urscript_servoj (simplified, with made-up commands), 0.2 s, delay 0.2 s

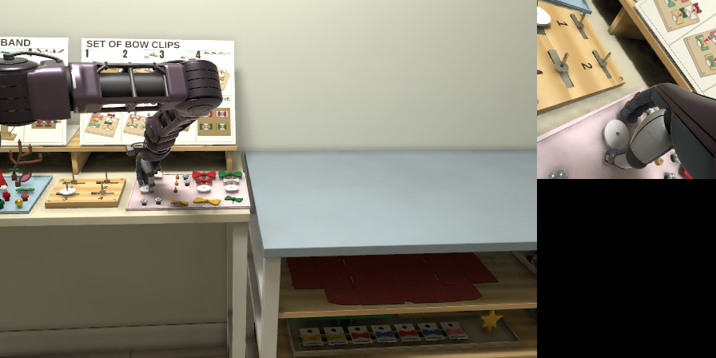R joints 90 49 -123 101 76 -22 10, 495 -141 29, -1 0 -100, 65 76 -1, 44, tips 13 11 105, 20 68 106, 6 68 106, -8 34 56, -18 33 50. Torso joints 614. Base. Camera -618 -817 578, 88 28 -38, 31 -95 3
servoj([1.5729, 0.8621, -2.1442, 1.7666, 1.3210, -0.3761, 0.1808])
rq_move(115)
set_thumb([0.013, 0.011, 0.105])
set_index([0.020, 0.068, 0.106])
set_middle([0.006, 0.068, 0.106])
set_ring([-0.008, 0.034, 0.056])
set_little([-0.018, 0.033, 0.050])
set_torso([0.614])
set_base([0.000, 0.000, 0.0000])

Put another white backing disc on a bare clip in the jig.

servoj([1.5474, 0.8561, -2.1416, 1.7529, 1.2958, -0.3611, 0.1939])
set_index([0.020, 0.067, 0.106])
set_middle([0.006, 0.067, 0.106])
set_little([-0.018, 0.033, 0.051])
set_base([0.000, 0.000, -0.0001])
